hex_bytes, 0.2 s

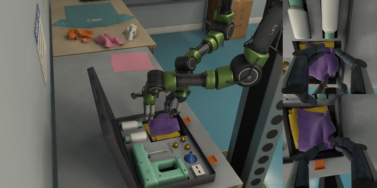R 136 814 1070, -36 93 1, -26 -12 96, 26, tips 0 -22 145, 12 21 147, -12 21 146. L 25 814 1033, -10 99 -4, -17 3 99, 26, tips 0 22 145, 12 -21 146, -12 -21 146. Base. Camera 884, 0 56 83, 100 0 0

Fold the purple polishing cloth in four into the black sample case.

82483A781800800800C9E800800800800800800800800800818817770800800800CB7800800800800800800800800800800800800
